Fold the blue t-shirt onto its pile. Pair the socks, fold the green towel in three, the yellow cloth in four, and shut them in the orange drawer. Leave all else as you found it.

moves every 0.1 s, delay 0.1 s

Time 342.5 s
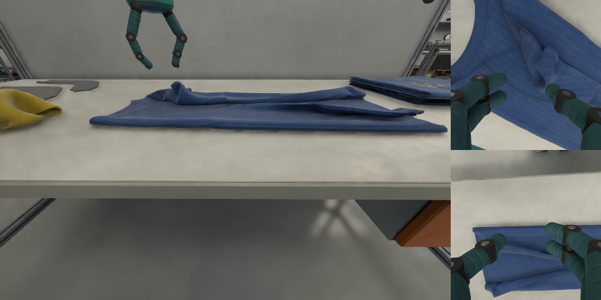C532 R558485306500600500400500500045t500468646i512530647m488531647e622447274 L459504360500600499590500544044t500531646i512470647m488470647e412458304 E500532

L506510515500519500500
L506510516500519500500
L506510515501518500500
L505509513501517500500
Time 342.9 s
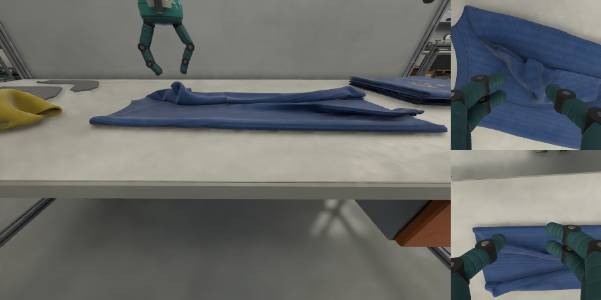C532 R558485306500600500400500500045t500468646i512530647m488531647e622447274 L461509367500600499599500517044t500531646i512470647m488470647e420459306 E500532

L503505508500511500500
L501502503
hold
L500500500
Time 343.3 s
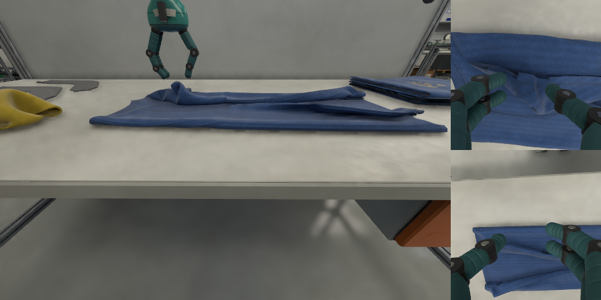C532 R558485306500600500400500500045t500468646i512530647m488531647e622447274 L463511371500600499600500500044t500531646i512470647m488470647e425460307 E500532

L500501500t500499500m500501500
L501504499
L502508497t500498500i500501500
L501511496t500499500m500501500
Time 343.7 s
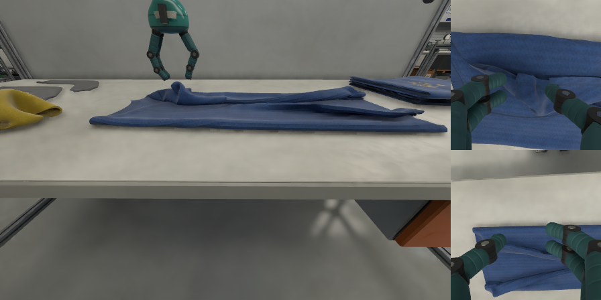C532 R558485306500600500400500500045t500468646i512530647m488531647e622447274 L463512370500600500600500501043t500531646i512470647m488470647e425461307 E500532

L501511496t500498500
L502510497501500500500t500499500i500502500m500502500
L502510497t500499500i500501500m500501500
L501511496i500502500m500502500
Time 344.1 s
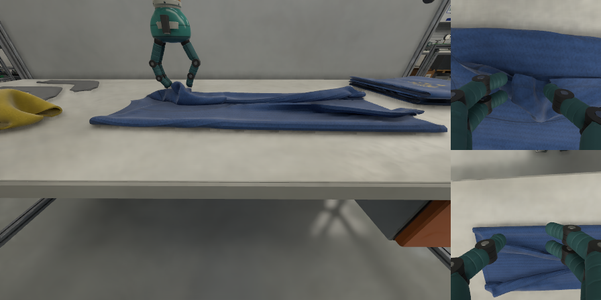C532 R558485306500600500400500500045t500468646i512530647m488531647e622447274 L464517369500600500600500501040t500529646i512471647m488472647e423463307 E500532

L502510496
L501506498
hold
L500500500
